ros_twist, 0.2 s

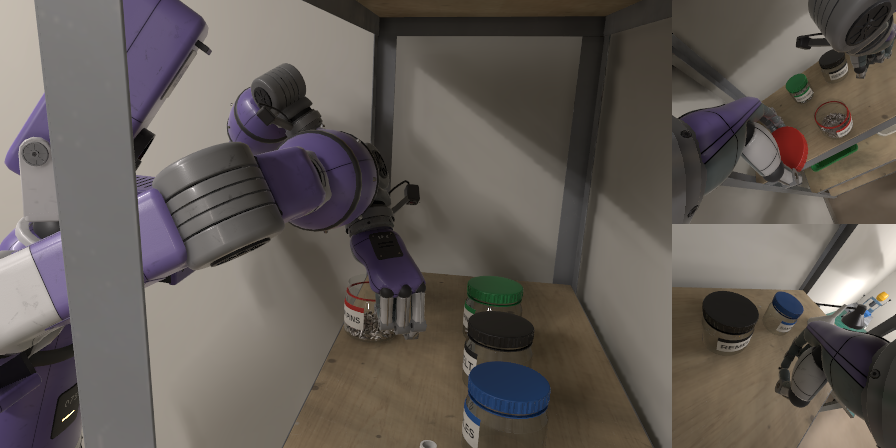R 476 86 65, 6 3 -100, 51 -86 1, 0, tips 18 37 106, 20 52 108, 7 44 67, -10 42 59. L 339 323 166, 0 0 -100, -100 -4 0, 72, tips 15 -3 124, 21 -89 125, 4 -91 125, -12 -87 122. Camera 531 -575 386, -20 94 -26, 98 22 2

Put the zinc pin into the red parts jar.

right_twist: {linear: {x: -0.053, y: 0.132, z: 0.038}, angular: {x: -0.03, y: 0.07, z: 1.36}}
right_gripper: {position: 0.000}
right_thumb: {thumb_x: 0.000, thumb_y: 0.000, thumb_z: 0.000}
right_index: {index_x: 0.000, index_y: -0.005, index_z: -0.005}
right_middle: {middle_x: 0.000, middle_y: 0.005, middle_z: -0.010}
right_ring: {ring_x: 0.000, ring_y: 0.000, ring_z: 0.000}
left_twist: {linear: {x: 0.000, y: 0.000, z: 0.000}, angular: {x: 0.00, y: 0.00, z: 0.00}}
left_gripper: {position: 0.057}
left_thumb: {thumb_x: 0.000, thumb_y: 0.000, thumb_z: 0.000}
left_index: {index_x: 0.000, index_y: 0.000, index_z: 0.000}
left_middle: {middle_x: 0.000, middle_y: 0.000, middle_z: 0.000}
left_ring: {ring_x: 0.000, ring_y: 0.000, ring_z: 0.000}
